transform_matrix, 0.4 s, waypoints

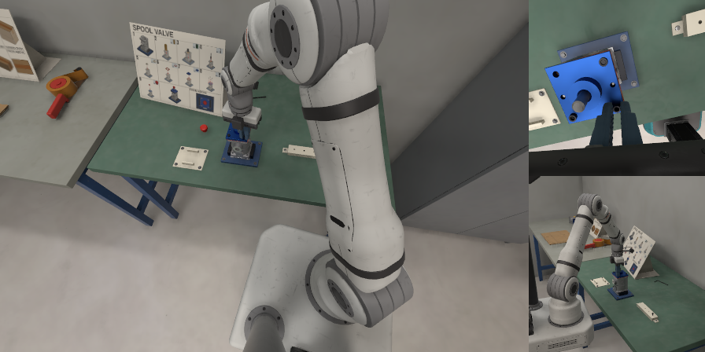R 434 369 160, -1 0 -100, -5 -100 0, 9. Camera -14 168 767, 45 13 -88, 28 -96 0
matrix: 0.999 -0.047 -0.007 0.434 -0.047 -0.999 -0.003 0.369 -0.007 0.003 -1.000 0.160; gripper: 0.009

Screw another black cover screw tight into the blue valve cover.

matrix: 0.530 -0.848 -0.005 0.434 -0.848 -0.530 -0.004 0.370 0.001 0.006 -1.000 0.159; gripper: 0.000
